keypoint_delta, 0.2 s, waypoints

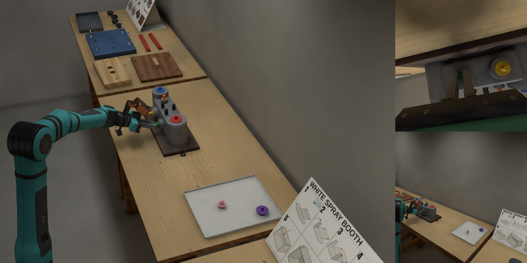R -208 1270 1820, 85 42 30, -34 0 94, 11. Camera 2167, 0 58 81, 100 0 0

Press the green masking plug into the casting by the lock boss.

R513499504495501510503501489
